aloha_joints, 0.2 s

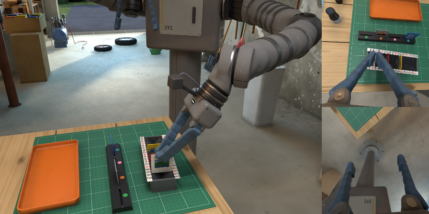R joints 110 34 -75 126 -105 125 -135, 327 -94 305, 0 0 -100, 14 -99 0, 124. L joints 81 35 -87 66 -91 63 -56, 723 143 85, 28 -54 -80, -88 -47 0, 0. Camera 1214 316 436, -86 -31 -41, -34 94 0
[1.415, 0.604, -1.522, 1.157, -1.581, 1.104, -0.971, 0.00, 1.912, 0.590, -1.307, 2.199, -1.831, 2.181, -2.349, 1.00]

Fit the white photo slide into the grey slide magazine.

[1.402, 0.601, -1.521, 1.151, -1.580, 1.093, -0.975, 0.00, 1.912, 0.590, -1.307, 2.199, -1.831, 2.181, -2.349, 1.00]
